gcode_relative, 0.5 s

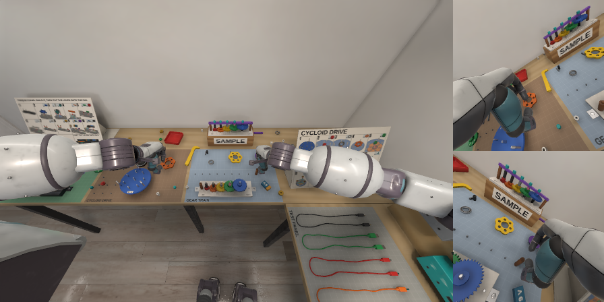R 576 -88 81, -1 0 -100, 99 15 -1, 10, tips 24 36 133, 26 79 135, 9 55 92. L 466 359 150, 1 0 -100, -99 -15 -1, 10, tips 24 -37 133, 26 -80 135, 9 -54 93. Base. Head 9 50. Camera 124 12 710, 64 10 -76, 15 -99 0

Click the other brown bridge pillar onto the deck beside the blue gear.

T1 G91 G1 X2.7 Y0.4 Z-23.5 A0.1 B-0.5 C0.0 S10.1
T2 G91 G1 X0.0 Y0.0 Z0.0 A0.0 B0.0 C0.0 S10.1
